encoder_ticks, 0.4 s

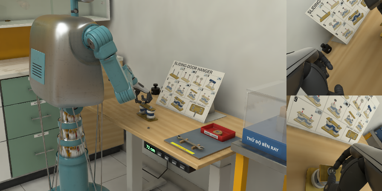R joints 28 6 -56 96 -16 -106 89, 429 -74 67, 0 0 -100, 76 -65 0, 7, tips 17 30 106, 18 62 108, 6 43 67. L joints 55 59 -78 125 29 -59 57, 427 194 142, 0 0 -100, -94 34 0, 27, tips 16 -18 106, 17 -76 107, 6 -44 74. Torso joints 323. Base. Camera -743 -1645 749, 57 76 -31, 80 -60 0
2366,2119,1410,3145,1863,846,3063,7,17,30,106,18,62,108,6,43,67,2674,2719,1162,3471,2373,1381,2692,27,16,-18,106,17,-76,107,6,-44,74,323,0,0,2048

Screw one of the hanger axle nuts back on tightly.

2400,2283,1346,3260,2014,1072,2825,8,17,31,106,17,64,108,6,43,69,2674,2719,1162,3471,2373,1382,2692,27,16,-18,106,16,-77,108,6,-44,74,323,0,0,2048
